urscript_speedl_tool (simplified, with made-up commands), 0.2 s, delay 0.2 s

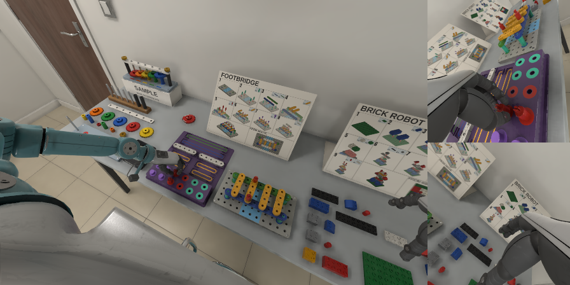R 413 415 104, 0 100 0, 43 0 90, 96, tips 15 -12 123, 21 106 124, 4 106 125. L -158 618 362, 7 100 2, -94 8 -32, 11, tips 15 -34 124, 25 -60 125, 5 -61 125. Base. Camera 669, 0 77 64, 100 0 0

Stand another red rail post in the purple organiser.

right: speedl(in_tool([0.000, 0.000, 0.000, 0.00, 0.00, 0.00]), a=5)
right: rq_move(0)
right: set_thumb([0.000, 0.000, 0.000])
right: set_index([0.000, 0.000, 0.000])
right: set_middle([0.000, 0.000, 0.000])
left: speedl(in_tool([0.046, -0.056, -0.120, 0.00, 0.00, 0.00]), a=5)
left: rq_move(184)
left: set_thumb([0.000, 0.000, 0.000])
left: set_index([0.000, 0.000, 0.000])
left: set_middle([0.003, 0.008, 0.000])
set_base([0.000, 0.000, 0.00])
